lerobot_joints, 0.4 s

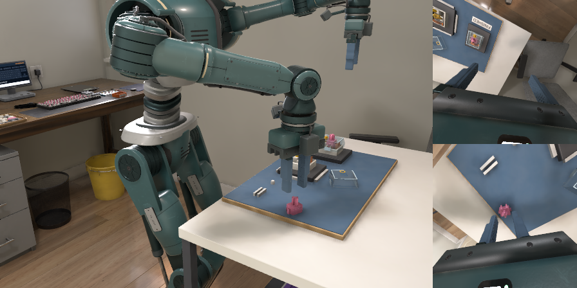R joints 90 58 -104 101 -93 76 -103, 458 -297 76, 1 0 -100, 55 83 0, 32. L joints 105 38 -93 89 -78 97 -129, 500 185 260, 0 0 -100, 0 100 0, 110. Torso joints 448. Base. Camera 614 -1016 423, -39 85 -34, 91 41 -1
{"right_j1.pos": 89.6, "right_j2.pos": 58.0, "right_j3.pos": -103.8, "right_j4.pos": 100.7, "right_j5.pos": -93.1, "right_j6.pos": 75.8, "right_j7.pos": -103.2, "right_grip.pos": 29, "left_j1.pos": 105.3, "left_j2.pos": 38.1, "left_j3.pos": -93.0, "left_j4.pos": 88.8, "left_j5.pos": -78.1, "left_j6.pos": 96.6, "left_j7.pos": -128.8, "left_grip.pos": 100, "t1.pos": 447.8, "forward.pos": 0.0, "left.pos": 0.0, "turn_left.pos": 0.0}

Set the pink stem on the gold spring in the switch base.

{"right_j1.pos": 89.1, "right_j2.pos": 57.8, "right_j3.pos": -103.9, "right_j4.pos": 100.4, "right_j5.pos": -93.3, "right_j6.pos": 75.4, "right_j7.pos": -103.3, "right_grip.pos": 29, "left_j1.pos": 105.3, "left_j2.pos": 38.1, "left_j3.pos": -93.0, "left_j4.pos": 88.8, "left_j5.pos": -78.1, "left_j6.pos": 96.6, "left_j7.pos": -128.9, "left_grip.pos": 100, "t1.pos": 447.8, "forward.pos": -0.1, "left.pos": 0.0, "turn_left.pos": 0.0}
